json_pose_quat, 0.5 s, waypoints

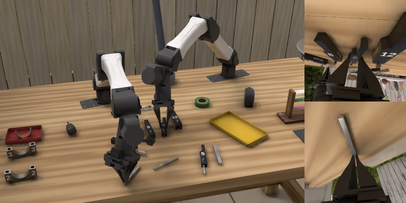R 588 -378 18, 25 -31 -92, 78 63 0, 5. L 358 -154 18, 51 -19 -84, 34 94 0, 21. Camera 1518 -643 840, -81 31 -50, 37 93 -2
{"right": {"position": [0.588, -0.378, 0.018], "rotation": [0.184, 0.422, 0.883, -0.087], "gripper": 0.005}, "left": {"position": [0.358, -0.154, 0.018], "rotation": [0.280, 0.168, 0.944, -0.050], "gripper": 0.021}}

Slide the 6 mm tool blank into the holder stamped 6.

{"right": {"position": [0.637, -0.346, 0.058], "rotation": [0.260, 0.436, 0.860, 0.055], "gripper": 0.000}, "left": {"position": [0.371, -0.156, 0.065], "rotation": [0.272, 0.198, 0.934, -0.122], "gripper": 0.011}}
